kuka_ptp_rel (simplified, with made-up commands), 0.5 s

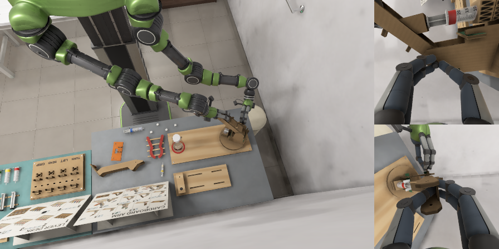R joints -60 62 36 13 -82 -10, 450 537 1069, 18 83 -52, 30 46 84, 0, tips 0 -8 145, 12 6 146, -12 6 146. L joints 73 27 62 54 -89 -109, 447 655 956, 88 -48 4, 15 21 -97, 5, tips 0 12 145, 12 -10 146, -12 -10 146. Torso joints 637. Base. Camera 852 271 2096, -36 5 -93, 17 98 -1

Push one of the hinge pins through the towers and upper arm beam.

R: PTP_REL {A1 0.03, A2 0.05, A3 -0.12, A4 0.03, A5 0.06, A6 -0.04}
L: PTP_REL {A1 -0.80, A2 -0.40, A3 0.57, A4 -0.01, A5 0.54, A6 0.61}
L: GRIP(0.0)
